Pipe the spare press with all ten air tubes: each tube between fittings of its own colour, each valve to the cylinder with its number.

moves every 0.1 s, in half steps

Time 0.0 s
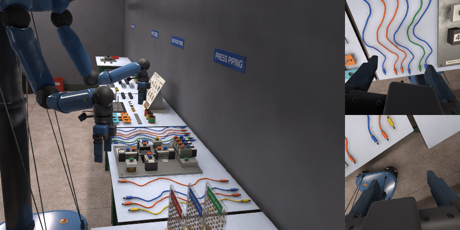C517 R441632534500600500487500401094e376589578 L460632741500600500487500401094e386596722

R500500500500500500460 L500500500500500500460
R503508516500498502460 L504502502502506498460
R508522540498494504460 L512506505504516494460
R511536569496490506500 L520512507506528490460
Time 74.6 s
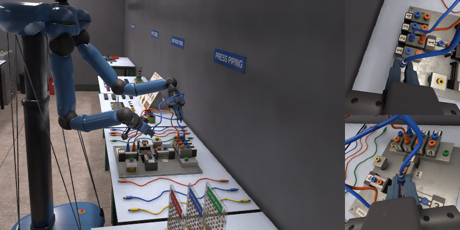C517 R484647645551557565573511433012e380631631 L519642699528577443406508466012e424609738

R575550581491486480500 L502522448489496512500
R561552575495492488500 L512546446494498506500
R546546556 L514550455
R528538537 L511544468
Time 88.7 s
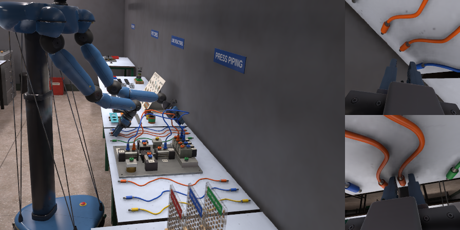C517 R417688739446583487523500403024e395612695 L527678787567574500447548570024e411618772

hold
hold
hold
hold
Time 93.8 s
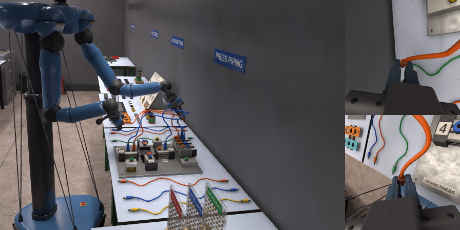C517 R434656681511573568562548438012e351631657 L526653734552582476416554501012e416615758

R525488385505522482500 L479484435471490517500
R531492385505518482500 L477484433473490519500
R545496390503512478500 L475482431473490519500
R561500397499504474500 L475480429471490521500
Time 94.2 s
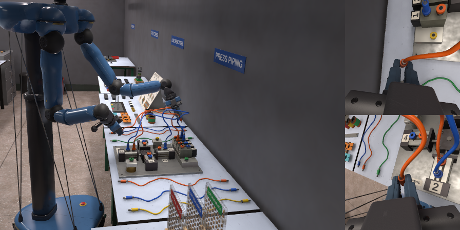C517 R440654656531567568561541432012e355631656 L520650720543582462410540484012e417614755

R578502413497492470500 L475480431473490523500
R595504434497484468500 L475478435475490523500
R606500461495478468500 L477478437477490521500
R613494489493472470500 L478480445479492519500
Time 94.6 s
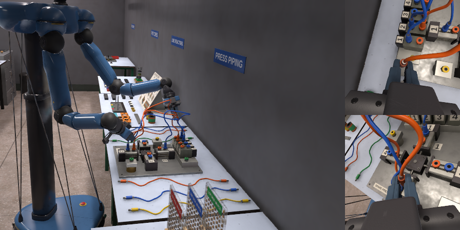C517 R460654641538560571576523439012e372629644 L515645705533580450407520470012e419613751

R613490515493470470500 L480480453481494519500
R611484535495470472500 L482480457483494519500
R596496552495476478500 L490498456487494515500
R575520567497484486500 L502532450492496510500
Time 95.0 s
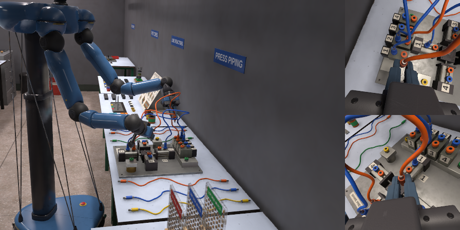C517 R483652647534555576590504457012e392621638 L511642694525578442407503464012e420611749

R551536568498492492500 L510550450
R532536557 L514550459
R514534539 L509542474
R503530516 L502532490
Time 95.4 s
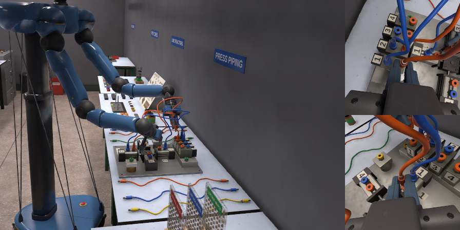C517 R492660659533555577592500460012e397619641 L513653685523577441407500464012e423608745

R500524504 L498524498
R500518502 L500518500
R498512500 L500512500
hold
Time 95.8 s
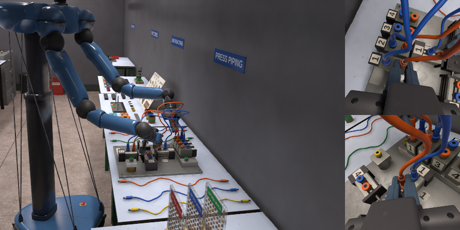C517 R492664660533555577592500460012e398618641 L513657685524577441407501464012e423607744

hold
hold
R502502504 L502502502
R502506506 L504504502498498502500
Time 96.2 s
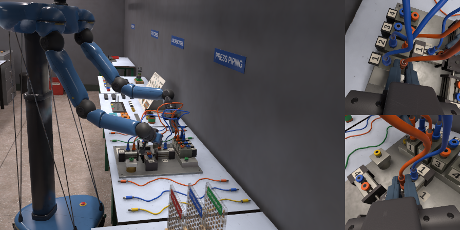C517 R492665660533555577592500460012e398618641 L513658685524577441407500463012e424607744

R502508504 L502506502
R500510502 L500508502
R500510502498500500500 L500510500502500500500
R500510500 L498510500
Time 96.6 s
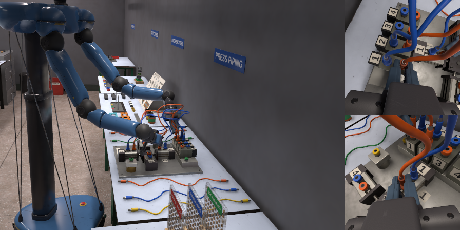C517 R492667660533555576592500460012e399618641 L514659685524577441407500463012e424607744

hold
L498508502
hold
hold
R500514500496500502500 L498516502
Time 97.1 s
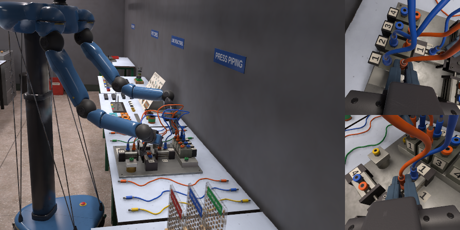C517 R492667660533555577592500460012e399618641 L514660685524576440407500463012e424607744

R500522500 L498524502504500504500
R500526498496500502500 L498530504506500504500
R500534498494500504500 L498538504508500504500
R500540498492500506500 L498544504510500506500
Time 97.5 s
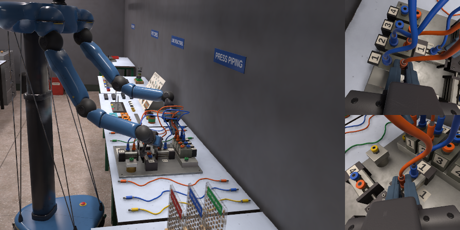C517 R492669660534556576592498460012e400617641 L514661685525577441407501463012e425606744

R500540498 L498550504
R500542498 L498550504
R500542498492500508500
hold
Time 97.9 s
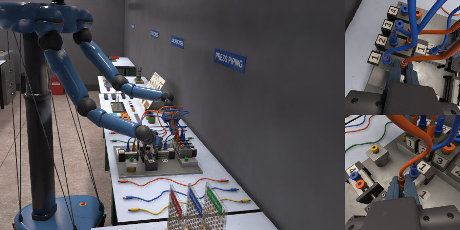C517 R492669660534556576592498460012e401616640 L514661685525576440407501462012e426605744

hold
hold
hold
R500534498494500506500 L498554506512502509500
R500526498496500506500 L498558506514502509500
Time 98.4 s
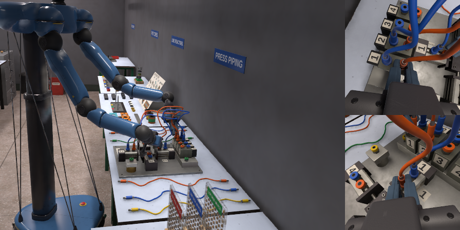C517 R492669660534556576592498460012e401617640 L514662685524577441407501463012e426605744

R500524500498500506500 L498558506
L498556506512498509500
hold
hold
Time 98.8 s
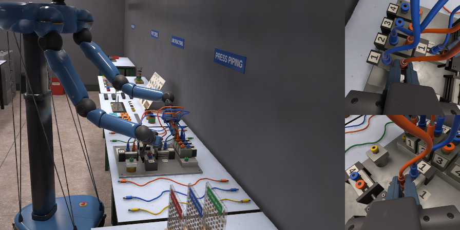C517 R492669660534555576592498460012e400617641 L514662685524577441407500463012e427604743

R500518500 L498532504506500504500
R500510500500498504500 L498512502500500502500
R500500500502498502500 L498500502498500502500
R500492500 L498490500498500500500
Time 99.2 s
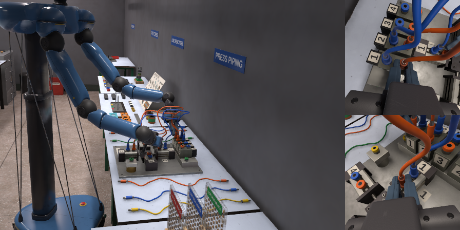C517 R492669660533555577592500461012e399618641 L514662685524577440407500463012e424607744

R500490500500500500500 L498488500
hold
hold
R496496502500500500500 L496496502500500500500
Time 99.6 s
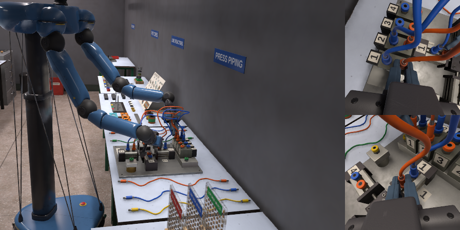C517 R492669660532556577592500461012e399618641 L514662685523577441407499463012e424607744

hold
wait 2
R498496500500500500500
hold
hold
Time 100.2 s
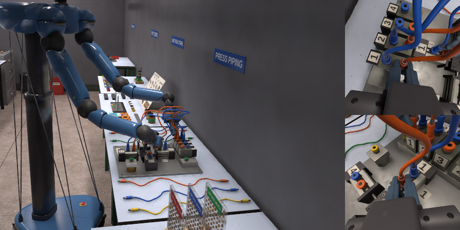C517 R492669660532556576592501461012e399618641 L514662685523577441407499463012e424607744

hold
R498498500500500498512 L498496500500500500512
hold
hold
hold
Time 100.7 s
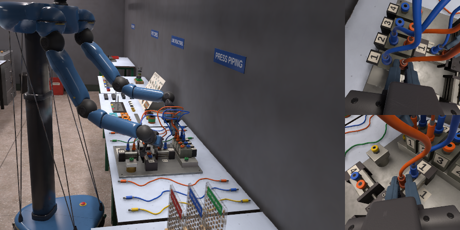C517 R492669660532556576592500461022e400618641 L514662685523577441407500463020e425606744

R496500502 L496502502
hold
R498496496502500500500 L498496506
R491480476504502498500 L493472520498500498500
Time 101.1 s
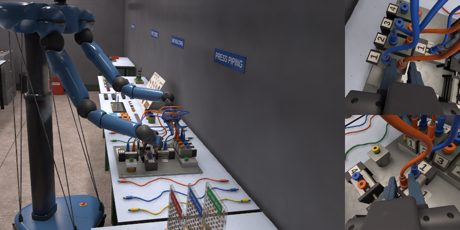C517 R492668660532556577592500461024e399618641 L513661685523577441407499463024e424607744

R482460453 L486446537
R471444435 L478426551498500500500
R467434425 L473412559
R465432422 L473408561
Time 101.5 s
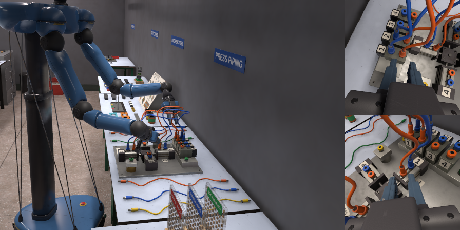C517 R486657647534554577592500460024e395619636 L510646696524576440407500463024e418613750

R467438425496496500500 L468418551500504502500
R475458431482490495500 L445446514500518508500
R485480439468484491500 L421474475497532512500
R492498446460484490500 L406488450495534514500
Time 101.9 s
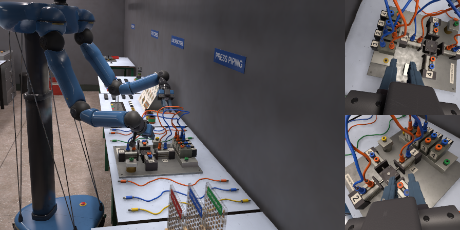C517 R480647631531563571594491467024e394618631 L498633700513576437403496474024e416615752

R500512448456488488500 L399490438495530516500
R510522452459494484500 L397484435495522516500
R518530459461500482500 L399478438495512516500
R522534463463502480500 L401472440493504518500
